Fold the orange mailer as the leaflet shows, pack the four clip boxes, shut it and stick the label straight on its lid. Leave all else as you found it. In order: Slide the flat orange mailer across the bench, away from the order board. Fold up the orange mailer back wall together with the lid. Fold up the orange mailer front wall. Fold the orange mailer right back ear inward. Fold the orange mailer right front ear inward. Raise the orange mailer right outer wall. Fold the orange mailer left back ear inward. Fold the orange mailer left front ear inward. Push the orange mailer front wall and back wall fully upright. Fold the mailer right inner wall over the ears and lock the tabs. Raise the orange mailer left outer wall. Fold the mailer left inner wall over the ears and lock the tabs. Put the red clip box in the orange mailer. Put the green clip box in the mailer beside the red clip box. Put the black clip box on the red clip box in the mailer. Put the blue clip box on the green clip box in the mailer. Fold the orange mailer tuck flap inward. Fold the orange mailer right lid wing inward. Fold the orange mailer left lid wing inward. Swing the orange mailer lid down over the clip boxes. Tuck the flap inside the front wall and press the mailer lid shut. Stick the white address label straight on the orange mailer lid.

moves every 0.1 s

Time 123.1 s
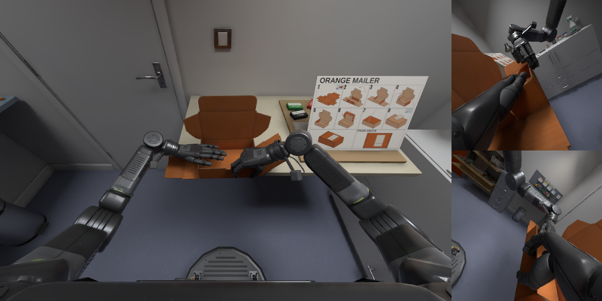C549 R517627329479598501402479505041t515519624i524575625m506575625r490540566l479539560e601606276 L477640346547588490412547496030t555396573i527356597m504346602r483358601l460377585e413614280

Ll500500499
Lt502501502
Lt499500502
Lt497500502l500501501
L501506499l500501500
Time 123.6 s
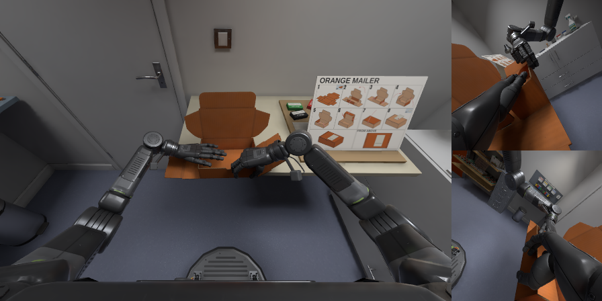C549 R517627329479598501402479505041t515519624i524575625m506575625r490540566l479539560e601606277 L477640347547588492412547497030t557396574i527356597m504346602r483358601l460378585e413614280

L501507499l500501500
L501508499
Ll500499500
hold
Lt499501502
Ll501500501
Ll501501501
L500510498l501500501
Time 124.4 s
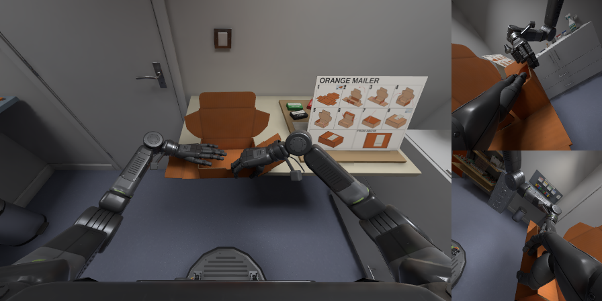C549 R517627329479598501402479505041t515519624i524575625m506575625r490540566l479539560e601606277 L477640347547588492412547497030t554396574i527356597m504346602r483358601l461378586e413614281

L500511498
hold
Ll499499499
hold
Ll499500500
L501512498l499500500
L501513498
L500514498
hold
Ll501500500
hold
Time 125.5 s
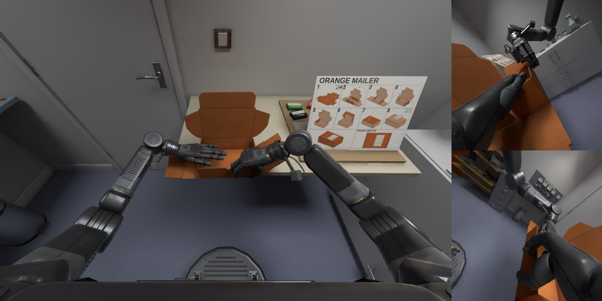C549 R517626329479598501402479505041t515519624i524575625m506575625r490540566l479539560e601606277 L477640347547588492412547497029t554395574i527356597m504346602r483358601l460376585e413614281

Ll501500499
R499500498t500502501i500498501m500497500 Lt500501503l500500499
R500500488t500505500i500498500m500497499r500500499 Ll500501500
R505499480500500501500t500500501i500499500m500499500r500501500 Lt500502503
R520498481500500506500t500501500i500499500m500499500 L501514499t500502503l500500499
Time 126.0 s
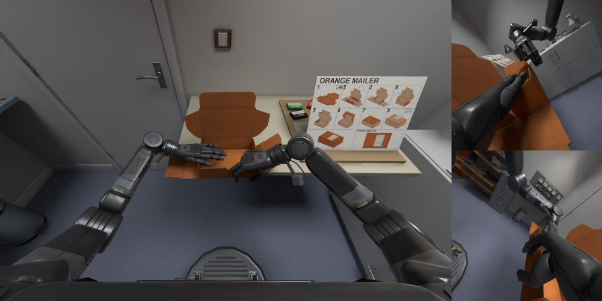C549 R517626324479598501402479505036t515522624i524573625m506573625r490540566l479539560e603606274 L477640347547588492412547497029t555396574i527356597m504346602r483358601l460377585e413614281

R535497488500500512500t500499500 Lt500502503
R546497497500500516500 Ll499499498
R551498503501501517500 Ll500501502
R552502508501501518500
R551506510500500518500 Lr500501500
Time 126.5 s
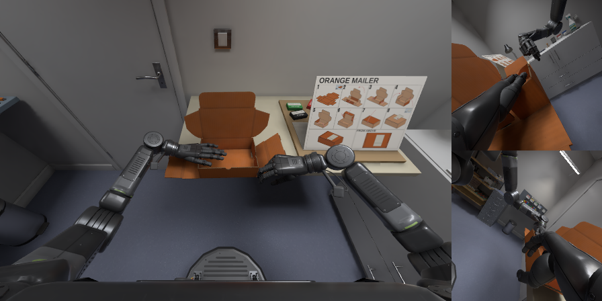C549 R539625322453588504412453505037t515521624i524573626m506572625r490541566l479539560e616603255 L477640348547588492412547497030t555396575i527356597m504346602r483358601l460378585e413614281

R550510513500499518500 Lr500497496l500499500
R546513517500500517500 Ll500500501
R537513525500500514500
R526510533500499510500
R511507541500499505500r500499500
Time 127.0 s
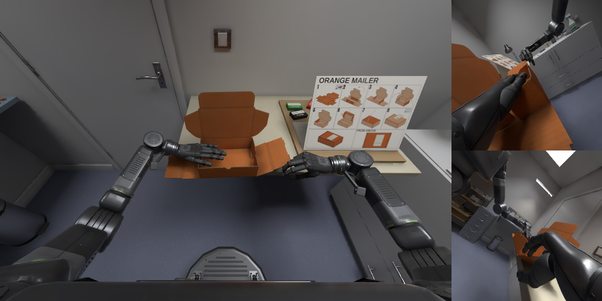C549 R559629331431573505428431505037t515521624i524573626m506572625r490541566l479539560e611607258 L477640348547588492412547497030t555396575i527356597m504346602r483358601l460378586e413614281

R500505545
R496503546m500501500 Lt500502502
R494499541 Ll500500499
R488489526500499501500 Lt499501502
R481480512500497503500 Lt500501502
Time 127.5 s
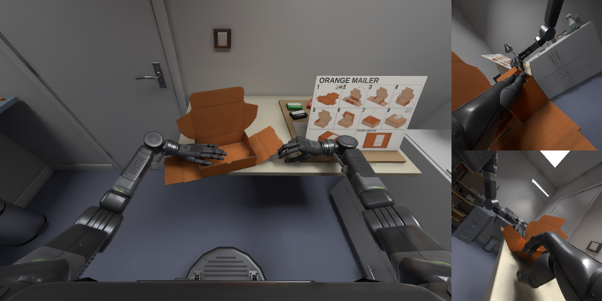C549 R559629352428570504430428504037t515521624i524573626m506573625r490540566l479539560e600604279 L477640347547588492412547496030t554396574i527356597m504346602r483358601l460378586e413614281

R477477504500497503500 Lt499500502l500501500
R474478503500497502500 Lt499500502l500501501
R472482502500496501500 L499514498t499500501
R470485502500496501500e493499506 L499514499501501500500t503502501
R469489502 L500514499t503502501l500499500
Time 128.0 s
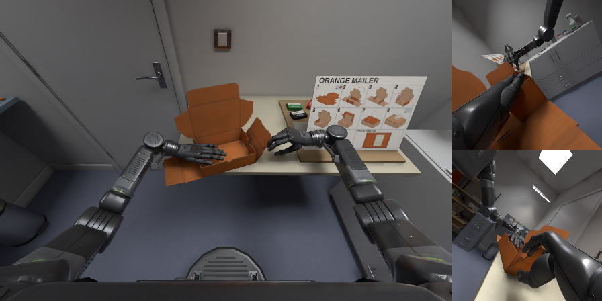C549 R546619353426567499433426499037t515521624i524573626m506572625r490540566l479539560e597605283 L477640348547588492412547497027t550394574i527356597m504346602r483358601l460379586e413614281

R470491501500499499500m500501501 L500513498t504503502
R473494500500499495500 L500512496498500500500t502502502l500499499
R478495500500500491500 L500510495495498500500l500499499
R480498500501501487500r499501500 L500508495494498500500
R482501499501500483500 L500507495495498500500t500501502
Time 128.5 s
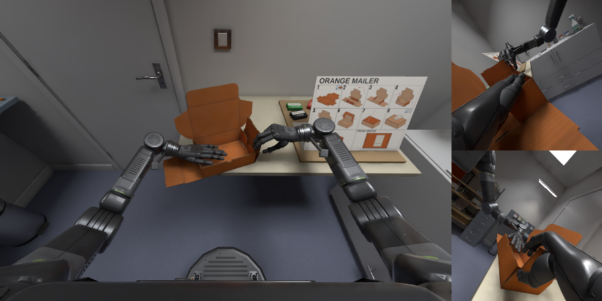C549 R533617353435576498424435498037t515521624i524573626m506573626r490540566l479539560e595605283 L478640346547587488412547493029t550395574i527356597m504346602r483358601l460377585e413614280

R484504499500500481500
R486506500500500480500 L499506498t500500501
R488508500501499481500 L498503498
R491510500501497482500m500499499 L498501498
R493513500501494483500 L499501499t502501500l499500500
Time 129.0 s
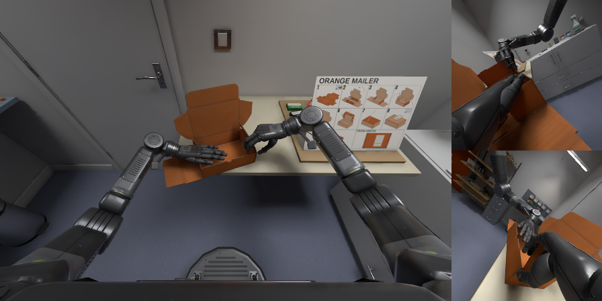C549 R528620353463593499407463495038t515521624i524573626m507576626r490540566l479539559e596599289 L478640346547587487412546491028t548394575i527356597m504346602r483358601l460377585e413615280

R495514500500493485500m499496499 L500499500t503501500
R498510501499496491500m498495500r500501500 L500491501
R500507502t500504500i500498500m498498500 L500486501t502500499r500501500
Rt501509498i499496499m498497499r500500499l500500499 L500489501t504501499r499497496l501501500
R501507500497500498500t501510498i499495499m499496499r500500498l500500498 L500496500
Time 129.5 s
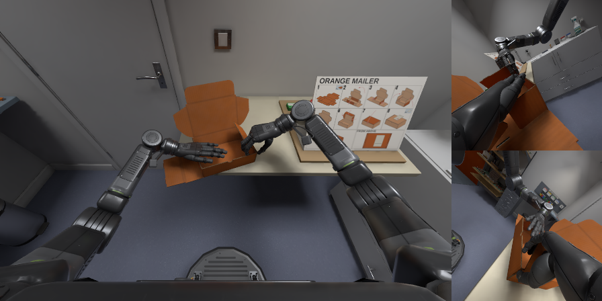C549 R527621353475597499404476488041t515519625i524573626m507577625r490540565l479539559e594596293 L478636345547587487412546491029t551395575i527356597m504346602r483360603l459377585e412614280

R501511500498500494500r500500497l500500497 Lt503501500
R500515500499500490500 Lt502500500
R500519500499501488500r500501498l501500498 Lr500497496l500500501
R501523500499501488500
Rt500508499m499497500e500499501
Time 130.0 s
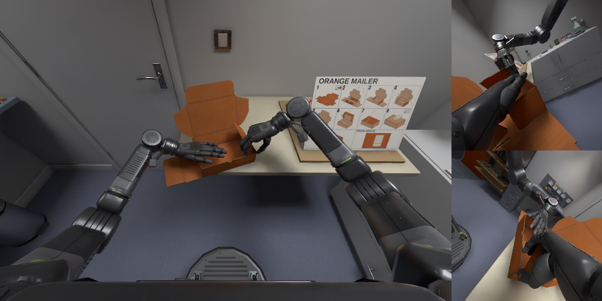C549 R527621354485599500402485488037t515522624i524572624m507575625r490540561l479540556e593594296 L478636346547587487412547491030t556396574i527356597m504346602r482358601l460377585e412614281

R503524501499500493500t500509499i499495501m499497500r500501499l500501499
hold
Rr500501498l500501498 Ll500500499
hold
Ri499494500r499501498l500500498
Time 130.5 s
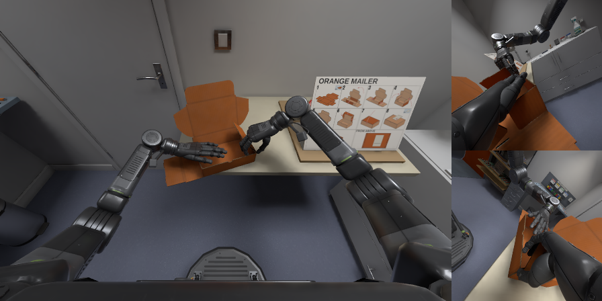C549 R527621354487599500402487488035t515523624i524572624m507574625r490542559l479541554e594593297 L478636346547587487412547491030t556396574i527356597m504346602r483358601l460378585e412614282

Rr499501498 L500501504
Rt500506499i499495501l500501498 L500501505
Rm500499500l500501499 Ll500500501
Rt500505499i499496501
Rl501499501 L500501503
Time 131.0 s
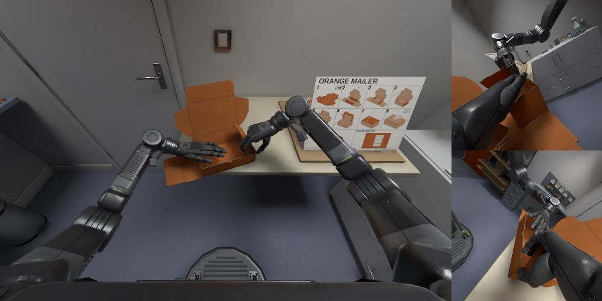C549 R527621354487599500402487488035t516523624i524572624m507573625r490542557l478542552e594593297 L478636347547587487412547491030t556396574i527356597m504346602r483358601l460377585e413614282

Rt500504499m499500500r500500501
R503523501 L499500504499498500500
R502519501r500500502l500500501 L495499508498492500500l500500499e492500494
R501514501t500507499i499495501m500498500r500500501 L491499513498486500500
R501509501t500508499i499494501m500497500r500501500l500500499 L489498514498483500500
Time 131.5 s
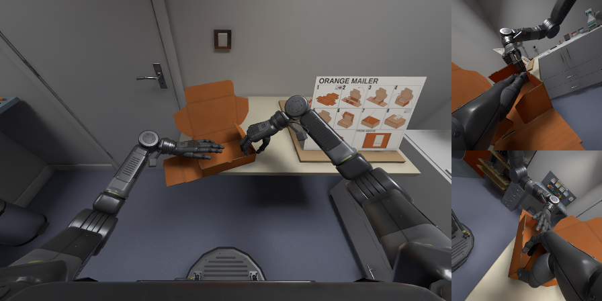C549 R526621353489599499401489488034t516524624i524572625m507574625r490542558l478541553e594593297 L475635350549587492414546478030t556396574i527356597m504346602r483358601l460378585e410614280

R500506501r500501499l500501499 L489499514498483499500
Rt500505499i499495500 L491502511498486499500
Rt499503500 L494506507499491500500l500500501
Rt499501500r500500501l501499501 L499509502500495501500
Rt499500500m500501500r500499503l501499502 L503509497501498501500
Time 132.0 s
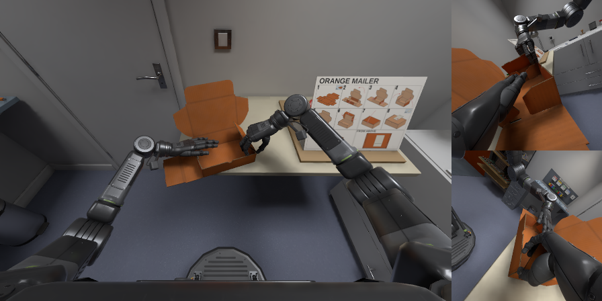C549 R526620353491600499401491489030t516526624i524571625m507572625r490542557l478541552e594592296 L472637353550586499420546461030t556396574i527356597m504346602r483358601l460377585e408616274

Rt499500500i500497500r500499504l501499503 L506509493501500500500
R501506501t499500500r500499504 L505510492502501501500
R500501501t499499500l500499503 L505512495504501502500
R499496500r500500503 L503513498505500502500
R500493496r500500503 L502510499502500501500l499500500
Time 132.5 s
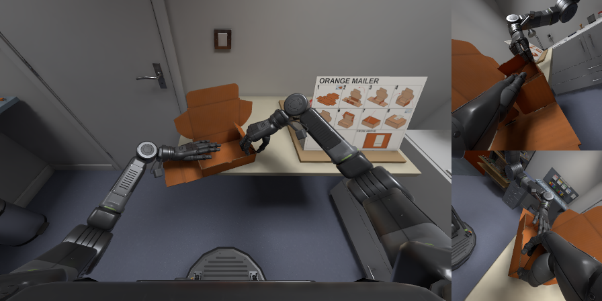C549 R526619352492600499401492489031t515525624i524568625m507573625r490540562l478539557e593592296 L474640351548587507419547465029t554395574i527356597m504346602r483358601l460377585e408618270

R501492490t499496500i500504500m499499501r500499504l500500502
R503494483r500500503
R503497485t500497500r500500504l500500502
R502499492r499501503 Lt502502501
R500500498r499501503l501500501
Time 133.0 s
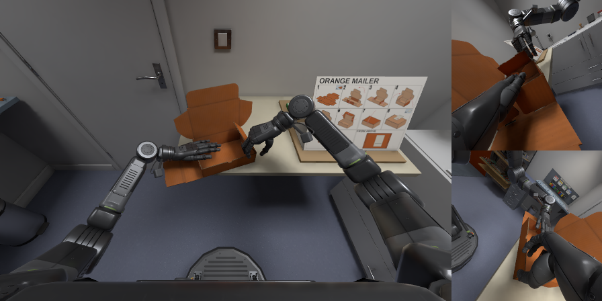C549 R528617347492600499401492489036t515521624i524573625m506572626r490540566l478539559e597592294 L474640351548588507419547465028t553395574i527356597m504346602r483358601l460377584e408618270

Lt504503502
R500499500500500500500 L500499500500500500500t506503502
hold
L500501499l500501500
R499499499r500501500 Lt500500499
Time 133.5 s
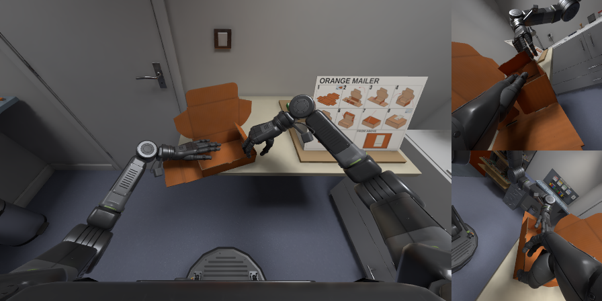C549 R528617347492600499401492489036t515521624i524573625m506572626r490540568l479540559e597592293 L474639352548588507419547465031t558397575i527356597m504346602r483358601l460378585e408618270

Lt500500499l501501500
Rr500501499 Lt499499499l501501501
R500500497 L501505496
R500500493 L501510492500501500500
R502500487 L501511492
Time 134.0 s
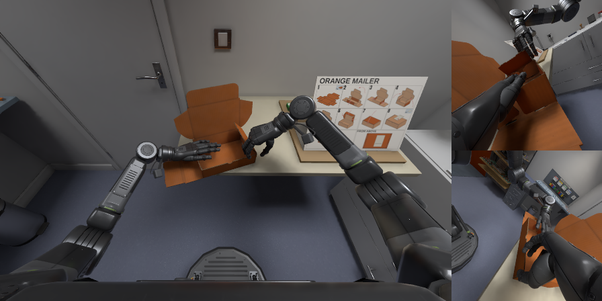C549 R528617346492600499401492489036t515521624i524573625m506572626r490541566l479539559e598592292 L475640351548587507419548465029t554395574i527356597m504346602r483358601l461378586e408618269

R504500482r501500500 L501510493499501501500
R505499479 Lt503502501
R505499478r500499500 Ll499500500
R504499484 Lt505503501
R502499493
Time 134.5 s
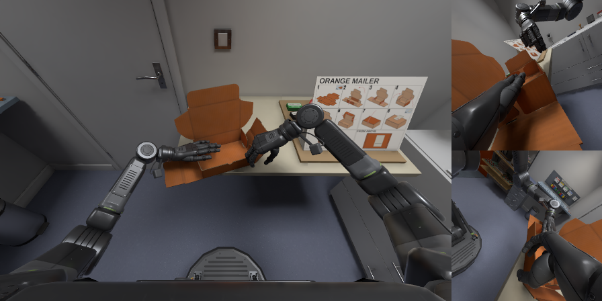C549 R530617336492600500401492489036t515521624i524573626m506572626r490540567l479539559e604594287 L474640351548588506419547465029t553395574i527356597m504346602r483358601l460378585e408618270

Lt505502501l500500501
Lt506503501
Lt504502501l500500501
Lt505503501l499500500
R491499504500499499500
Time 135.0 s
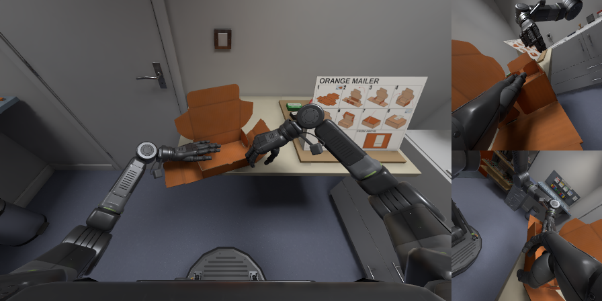C549 R530617337492600499401492489036t515521624i524573625m506572626r490540567l479539559e604594286 L474640351548588507419547465030t554396574i527356597m504346602r483358601l460377585e408618269

R479498510500498497500 Lt505502501l499500500
R472498515500497495500 Lt503502501
R471498517501497495500 Lt504502501
R475498519501498496500
R481500522 Ll499500500
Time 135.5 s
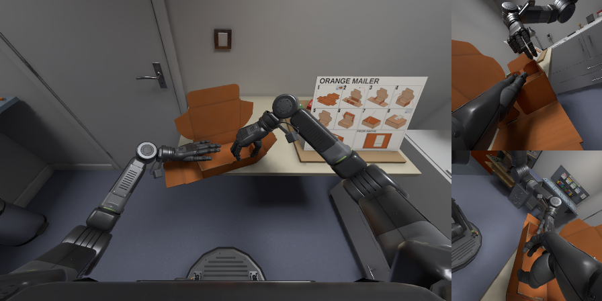C549 R518617344499600499401499485036t515521624i524573625m506572626r490540567l479539559e592592298 L475640351548588507419547465030t556396575i527356597m504346602r483358601l460376584e408618269

R488504523 Ll500500501
R491508522 Ll501500500
R495514515 Ll501501502
R498520506 Ll500501501
R500523500 Lt502501500
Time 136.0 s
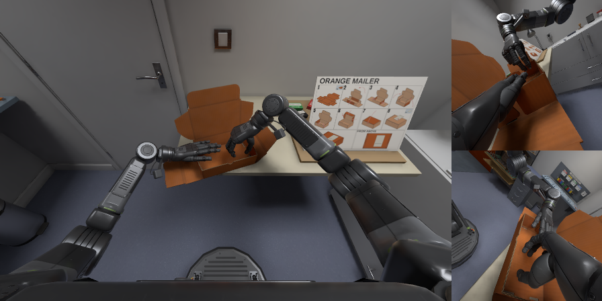C549 R514624353499600499401499484036t515521624i524573625m506572626r490540567l479539559e584592302 L475640351548588507419547466030t556396575i527356597m504346602r483358601l461377585e408618269

R501522498
R502517495 Ll499500500
R503511492
R503504491 L502510496499501500500
R502501491500501499500 L501510496499502500500l499500499
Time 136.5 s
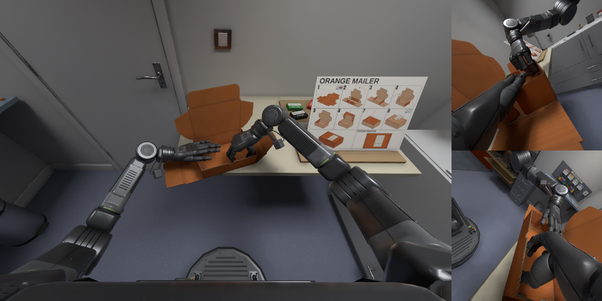C549 R515631350499600500401499485036t515521624i524573625m506572626r490540567l479539559e585595299 L474640351548588507419547466030t555396574i527356597m504346602r483358601l460376584e408618269

R501500492500503499500 L501510496499503500500
R500500493500504500500 L501510496499504500500t504502501l499501500
R499499491500505500500 L501509496499506500500t504502501l500502502
R498499489500507500500 L500509496499507500500l500502502
R497500488500508500500 L499509497499508500500t503502501l500500501
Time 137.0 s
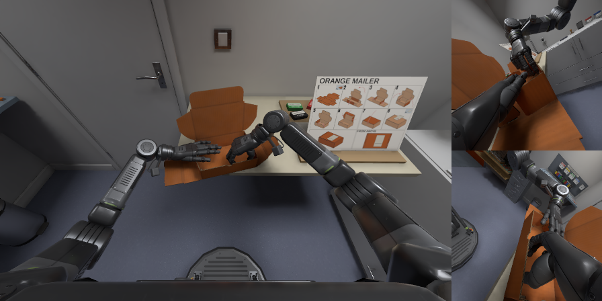C549 R514631345500600500400500494037t515521624i524573625m506572626r490540567l479539559e588597295 L474640350548587502416547473030t557397575i527356597m504346602r483358601l460377584e409617272

R497499488500508500500 L499509497498509500500
R497499487500509500500 L500509497498509500500l500501501
R497499488500509500500t501500501 L500509497498509500500t501500500l500503503
R496500488500508501500 L500508497498509500500
R496499489500508501500 L500508498498509500500t499500500l500503503
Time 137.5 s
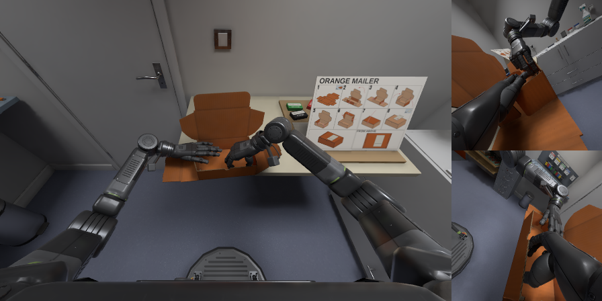C549 R512631339500600500400500509037t515521625i524573625m506572626r490540567l479539559e592600291 L473640350548588495413547487031t559397575i527356597m504346602r483358601l460378585e410614278

R497499491500507500500 L500507498498507500500t499499500l500501502
R498500492500506500500 L500507498498506500500t498499500
R498500494500504500500 L501507498497505500500t497499500
R499500496500503500500e503499499 Lt502501500
R499500498t501500500 L500507498497502500500t502500500l500501500
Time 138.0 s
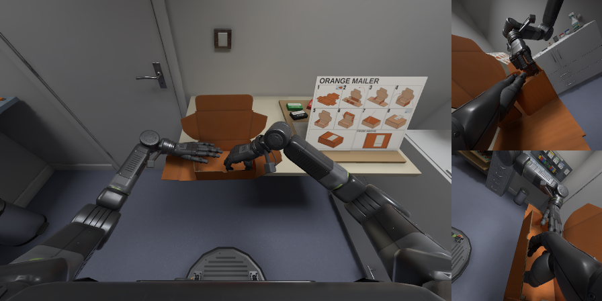C549 R511631336500600500402500517036t515521625i524573625m506572626r490540567l479539559e594601288 L473640350547588492412547494030t555396575i527356597m504346602r483358601l460378586e412612282

Rt502500499
R500494503 Lr500501500
R500486507 L501507498t501500500r500497496l500499500
R500477507t500499500 Lt500500499
R500470503 Lt500500499
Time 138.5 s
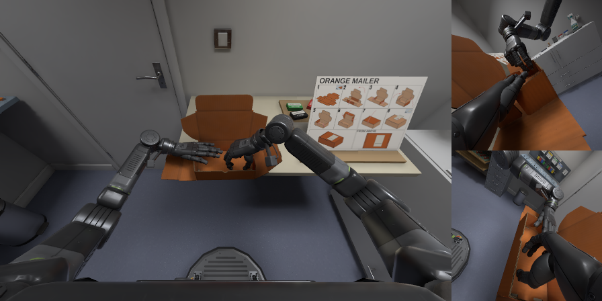C549 R511624338500600500402500518036t516521624i524573625m506572626r490540567l479539559e593599291 L474640350548588492412547495031t558397574i527356597m504346602r483358602l460377585e412612282

R501470494500499502500 Lt497499500l499500500
R503474484500497504500t499500500 Lt493498501
R505484475501495507500 Lt496499501l499501500
R507493467501493510500 Lt501501500
R507502464501492511500 Lt503501500
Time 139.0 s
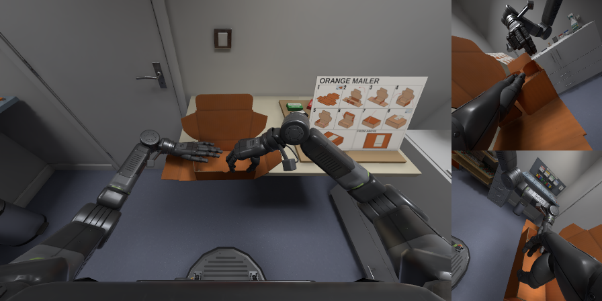C549 R513615326488599501401488509036t515521624i524573625m506572626r490540567l479539559e600598287 L473640350548588491412547495029t552395574i527356597m504346602r483358601l460377585e412612282

R507507467501493511500 Lt503501500l500501501
R505515478500495508500 Ll500502502
R502523492 Lt503501500
R499520500 Ll500502502
R499509501 Lt503501500
